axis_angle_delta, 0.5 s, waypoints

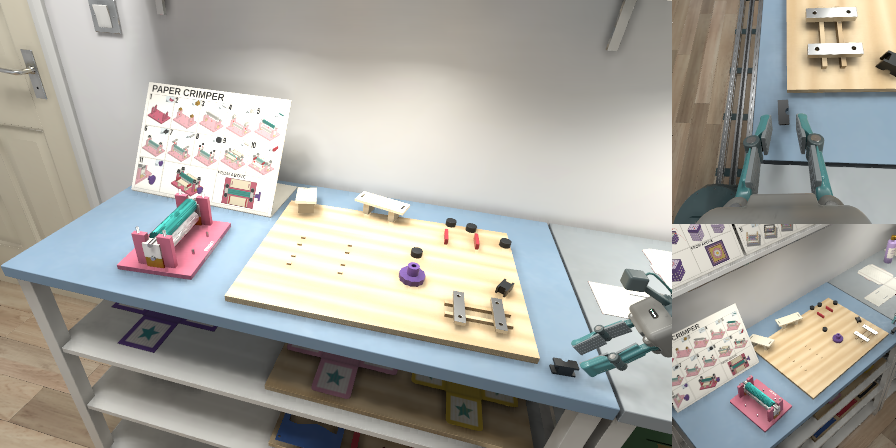R 521 -419 45, 64 3 -77, 4 -100 0, 31. Base. Camera 835 96 529, 17 -84 -52, -97 -23 5

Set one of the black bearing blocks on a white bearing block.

position: 0.5 1.1 1.3; rotation: -0.04 -0.04 -1.00 22.0; gripper: 5.1
base: 0.0 0.0 0.0
